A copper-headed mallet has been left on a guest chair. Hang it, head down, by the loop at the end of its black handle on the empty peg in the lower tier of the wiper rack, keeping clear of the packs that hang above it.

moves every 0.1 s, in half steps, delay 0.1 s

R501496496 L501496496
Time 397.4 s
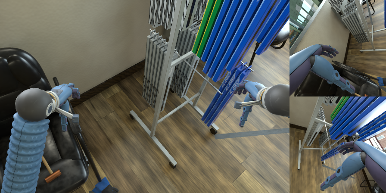C557 R592673354500600500513500599116t515473639i523611642m506611642r489611637e710647313 L439682350500600500487500401116t515527639i523389642m506389642r489389637e412711241

L493508495500504500500t500497501i500504500m500504500r500504500
L479530494500508500500t500494502i500507500m500507500r500507500
R503498499 L462554492499512497500t500491502i500510500m500510500r500510500
L448572489499516497500t500490501i500510500m500510500r500510500
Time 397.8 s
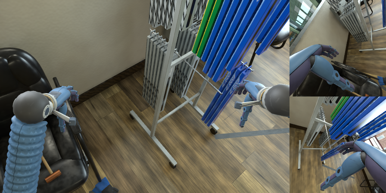C557 R592673354500600500513500599116t515473639i523611642m506611642r489611637e710647313 L436686349500600500483500401112t515522640i523395642m506395642r490394637e413715240

L443580487499520497500t500492503i500510500m500510500r500510500
L443582487499520497500t500492501i500510500m500510500r500510500
L443582487498520499500t500489500i500510500m500511500r500510500
L443584487498520499500t500495498i500510500m500511500r500510500
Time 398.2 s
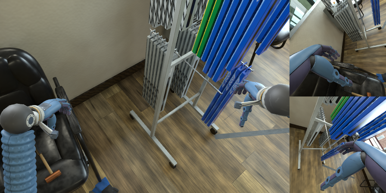C557 R593673354500600500513500599116t515473639i523611642m506611642r489611637e710647313 L424704347503600499470500405086t515510643i523409642m506409642r490408637e418729236

L440582488498520499500t500497499i500510500m500510500r500511500
L442584489499520497500t500495500i500505500m500505500r500505500
L442582489499520497500i500505500m500505500r500505500
L441582487498520499500t500492500i500504500
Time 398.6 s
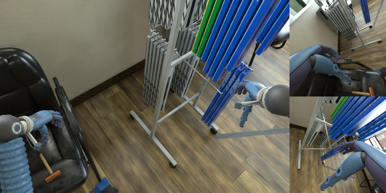C557 R593673354500600500513500599116t515473639i523611642m506611642r489611637e710647313 L413720345504600497458499409072t515507643i523419642m506419642r490419637e422738232

L441582487498520499500r500503500
L443584487498520499500t499495501
L447584489499520497500
L450586490499518497500t500496500
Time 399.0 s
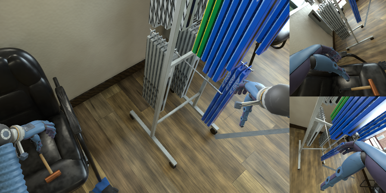C557 R593673354500600500513500599116t515473639i523611642m506611642r489611637e710647313 L399741343505600495443499418059t515497644i523423642m506423642r490422637e423741229

L454588491500516500500t500495501i500504499m500503499
L459592491500516500500t500499500i500501500m500501500
L463594491500514500500i500499500
L467594492500514500500
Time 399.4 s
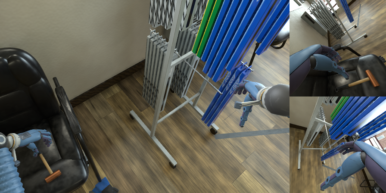C557 R593673354500600500513500599116t515473639i523611642m506611642r489611637e710647313 L390758341506600494435500424053t515493644i523425642m506424642r490422637e424743228

L472596494498512499500m500499500
L476596495498510499500
L479598494500510500500
L481598495500510500500
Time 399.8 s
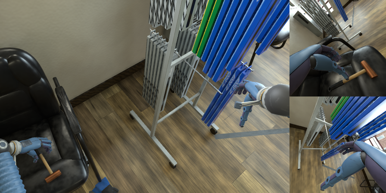C557 R593673354500600500513500599116t515473639i523611642m506611642r489611637e710647313 L384780340507599492428500430056t515494644i523423642m506423642r490422637e426745230

L482592496500508500500
L484582496500508500500
L489564496
L493546497501504503500
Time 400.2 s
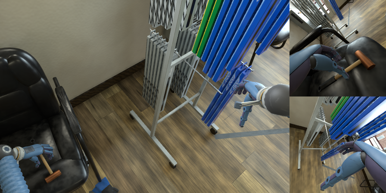C557 R593673354500600500513500599116t515473639i523611642m506611642r489611637e710647313 L379800339508599492424500435056t515494644i523423642m506423642r490422637e428747234

R501496496 L497524497
L501506498500502500500
hold
hold
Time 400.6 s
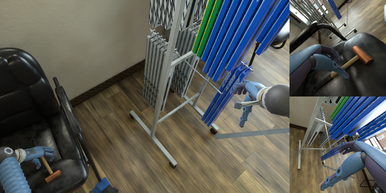C557 R593673354500600500513500599116t515473639i523611642m506611642r489611637e710647313 L378807339507599491422500437056t515494644i523423642m506423642r490422637e429748236

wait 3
L501494496
L501490496
hold
hold
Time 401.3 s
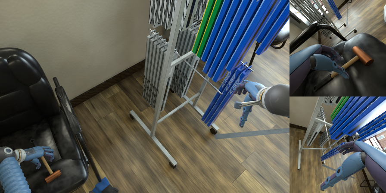C557 R592673354500600500513500599116t515473639i523611642m506611642r489611637e710647313 L378807339507599491422500437056t515494644i523423642m506423642r490422637e429747236

hold
L503498499t500498500i500502500m500502500r500502500
L505500498t500494500i500506500m500506500r500506500
L505504498t500491501i500509500m500509500r500509500
L505506498t500495500i500504500m500505500r500505500
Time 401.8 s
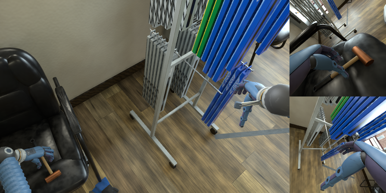C557 R592673354500600500513500599116t515473639i523611642m506611642r489611637e710647313 L379807339507599491422500437047t515489644i523428642m506427642r490427638e429748236

L505506498t500495500i500504500m500505500r500505500
L506506496t500494501i500503500m500502500
L506506496t500499500i500500501m501500500r500501500
L505506498i500501500m500501500r500501500
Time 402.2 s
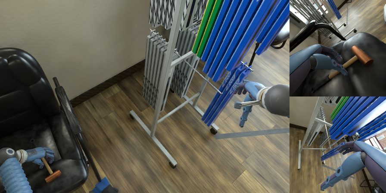C557 R592673354500600500513500599116t515473639i523611642m506611642r489611637e710647313 L380810339507599491422500437033t515482645i523433642m506433642r490433637e430749236

L503506499
L503506499
L503506497
L501504498
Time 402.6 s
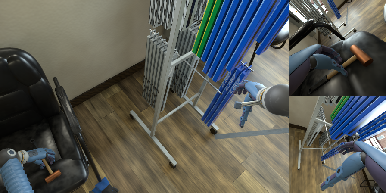C557 R592673354500600500513500599116t515473639i523611642m506611642r489611637e710647313 L380812339507599491422500437035t515483644i523434642m506434642r490434637e430749236

L501504498
hold
hold
hold
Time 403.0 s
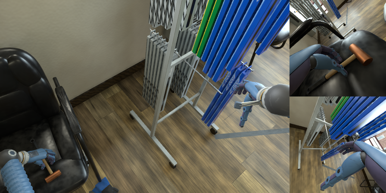C557 R592673354500600500513500599116t515473639i523611642m506611642r489611637e710647313 L380814339507599491422500437035t515483644i523434642m506434642r490434637e431750236

Lt500497500i500502500m500502500r500502500
L501496498t500495500i500504500m500505500r500505500
Lt500495500i500504500r500505500
L503496499t500495500i500505500m500505500r500505500
Lt500495500i500505500m500505500r500505500
Lt500495500i500505500m500505500r500505500
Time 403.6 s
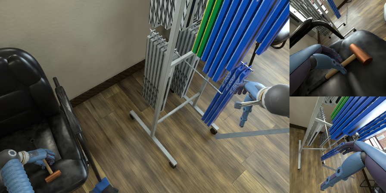C557 R592673354500600500513500599116t515473639i523611642m506611642r489611637e710647313 L380814339507599491422500437024t515478644i523439642m506439642r490439637e431750236

Lt500501500i500505500m500505500r500505500
Li500505500m500505500r500505500
Li500502500m501500500r500500499
Lt500488500i499503498m500501499r500502499
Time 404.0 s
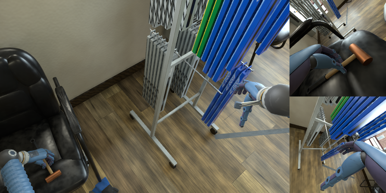C557 R592673354500600500513500599116t515473639i523611642m506611642r489611637e710647313 L380814339507599491422500437017t515477644i523444642m506445642r490444638e431750236

Lt501476499i498507496m500503498
Lt502469497i498512494m499507496r500503499
Lt502473497r500505498
Lt502473497i498515494m500509496
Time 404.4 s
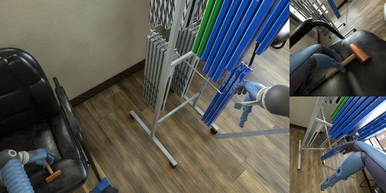C557 R592673354500600500513500599116t515473639i523611642m506611642r489611637e710647313 L380814339507599491422500437012t515472645i523444642m506445642r489444638e431750236

Lt502474497
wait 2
R506500500500498506500t500503501i500497500m500497500r500497500 L513478500
R510504502498496512500t500506502i500493500m500493500r500493500 L525460503
R515508501496494516500t500509502i500491500m500490500r500490500 L543430505504502501500
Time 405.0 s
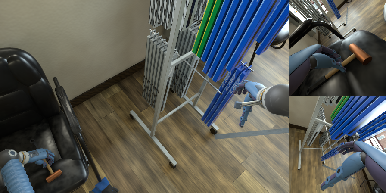C557 R592673354499600500512500599116t515474639i523610642m506610642r489611637e711648313 L381813339507599491422500437012t515472644i523445642m506445642r489444638e431750236

R516510502495494519500t500510501i500490500m500490500r500490500 L555402508508504501500
R516512502494494521500t500508503i500490500m500490500r500490500 L561394508509506499500
R518514504494494523500t500508501i500490500m500490500r500490500 L559396507511508498500
R515514506494492523500t500511500i500490500m500489500r500490500 L559398507514510497500
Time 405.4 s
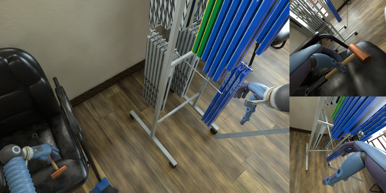C557 R595676355486599496508505600096t515485642i523597642m506597642r490597637e719656311 L391797341506600495421502439012t515472644i523444642m506445642r489445637e431752229

R516514504494492521500t500512499i500490500m500489500r500490500 L560400505515512495500
R516512504494494521500t500504499i500489500m500490500r500490500 L564402507517514496500
R516514504496494522500t500503500i500495500m500495500r500495500 L568408506518514496500
R516514504496492522500t500504498i500496500m500496500r500496500 L577414505520514497500
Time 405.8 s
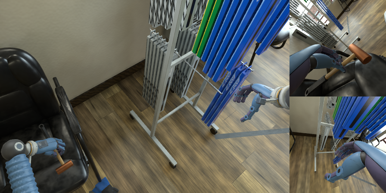C557 R597679356471595490501511599072t515496645i523583642m506583642r490584637e726666307 L404777343508600506416510447012t515472644i523444642m506445642r489445637e432754225

R516514504494492521500t500507499 L582420503521516495500
R516512504494494523500t500503500 L589428501521518495500
R516514504494494523500t500504500 L594438501521518495500
R516516504494494521500t500505501i500496499m500498499 L597446502523518496500
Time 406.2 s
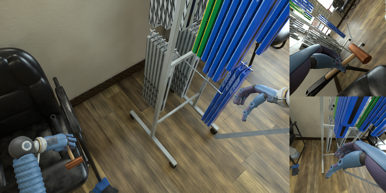C557 R599682357457589485494514599063t515501643i523579642m506579642r490580637e733677303 L421762345512597520411519459012t515472644i523444642m506445642r489445637e436758224

R516516504494492521500t500501500i500499500m500501500 L600452501525518495500
R514514503494492521500i500501500m500501500 L603454500525518495500
R515514506494494521500t500499500 L603456500524518494500
R515514506494494521500 L603456500523518496500
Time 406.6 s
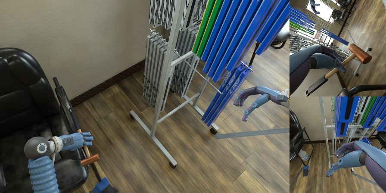C557 R601686358445581478486517598059t515504643i523578642m506579642r490580637e738687298 L442752346517592534407527475012t515472644i523444642m506445642r489445637e443766224

R514516503494494523500 L603458500525520496500
R514516503494492521500 L603458500525520495500t500474497r500505498
R516516504496492522500 L602458502524518494500e545534523
R513516505496494522500 L602460502523518496500
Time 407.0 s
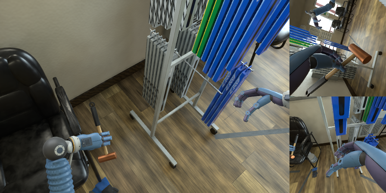C557 R603689359435570472479519596060t515504643i523579642m506579642r490580637e741696293 L464744347525585547406532493012t515472644i523444642m506446642r489445637e450772226

R513516505494494523500 L602462502525518496500
R513514505494494523500 L604464500525520495500
R514516503494494521500 L605470499525520495500
R514516503494492521500 L606474501525518496500e552530526
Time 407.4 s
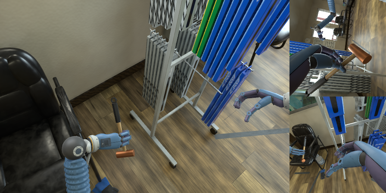C557 R605692360426558466471518594060t515504643i523579642m506579642r490580637e743706288 L486737349534575557407534511012t515472644i523444642m506446642r489446637e459778230

R514516503494492521500 L608478502525518496500e559530526
R513516505494494521500 L608484502525520496500e559530524
R513516505494494521500 L608488502525520495500
R511518504494492521500 L608494502524518494500
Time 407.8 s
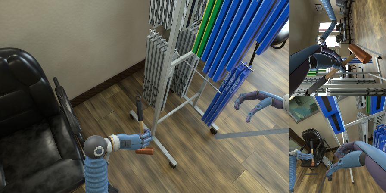C557 R607695361420544460464517592060t515504643i523579642m506579642r490580637e743716284 L509733350544563564410533530012t515472644i523444642m506446642r489446637e470784235

R511516504494492523500 L607496504523518496500
R511516504494494523500 L607498504525518496500t499473497r501505498e561524519
R512516502494494521500 L607500504525520496500e565524520
R512516502494492521500 L608498502525520496500e565522520
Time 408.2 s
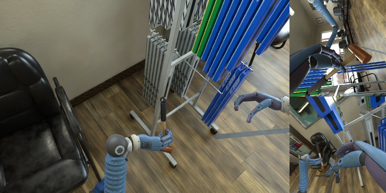C557 R609699362416529454456515589060t515504643i523579642m506579642r490580637e740727280 L532732351555550568416529547012t515472645i523444642m506446642r489446637e482789239

R511516504494492521500 L607496504525518496500e563518521
R509518503494492521500 L607500504525518496500e561516519
R509516503494494521500 L607500504525518496500e561514520
R509516503494494521500 L607498504525518496500e560510522
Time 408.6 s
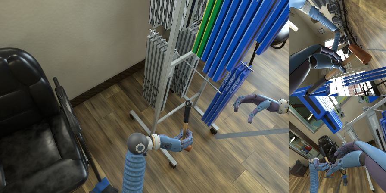C557 R612702363416514448449511586060t515504643i523579642m506579642r490580637e736737277 L556733353565536567424521562012t515472645i523444642m506446642r490446637e496793243

R507516503494492521500 L609498506523518496500e561508525
R507516503494492521500 L607500506523520496500e550504527
R507518503494492521500 L605500505525520496500e512494532
R509516505494494523500 L597500504522516498500e503492531
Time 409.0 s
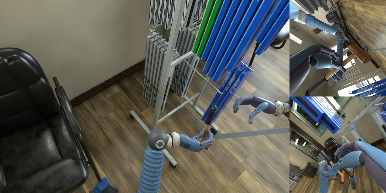C557 R614705364417499444444506582060t515504643i523579642m506579642r490580637e729747274 L579733354574522563434511574012t515472645i523444642m506446642r490446637e508795247

R507514505494494521500 L583498505518514496500
R506512502496494516500 L563496502514512497500
R503508499498496512500 L542496501511508500500e501494520
R501500498 L520496499e486494514
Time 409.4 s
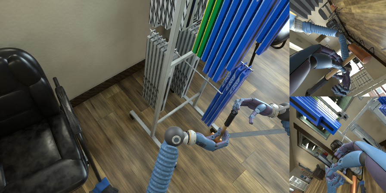C557 R615708365421486441440501580060t515504643i523579642m506579642r490580637e722755272 L597733355581513557442502581012t515472645i523444642m506446642r490446637e511794253

Le489496507
Lt498474497
hold
hold
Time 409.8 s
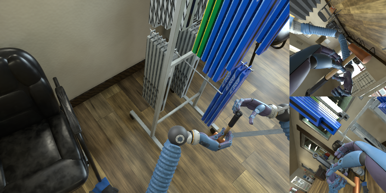C557 R616709365422483440439500579060t515504643i523579642m506579642r490580637e721757272 L601733355582511556444499583012t515472645i523444642m506446642r490446637e509793255

hold
hold
R497492497 L496496499
hold
hold
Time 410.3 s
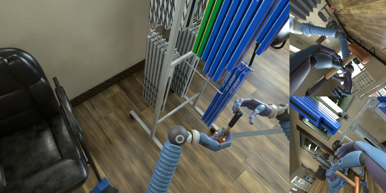C557 R616709365422483440439500579060t515504643i523579642m506579642r490580637e721757272 L600733355582511556444499583012t515472645i523444642m506446642r490445637e509793254

hold
R476496489498496499500t500503500i500497500m500497500r500497500
R453496478494494498500t500505500i500495500m500495500r500495500
R440494471494494498500m500495500r500495500
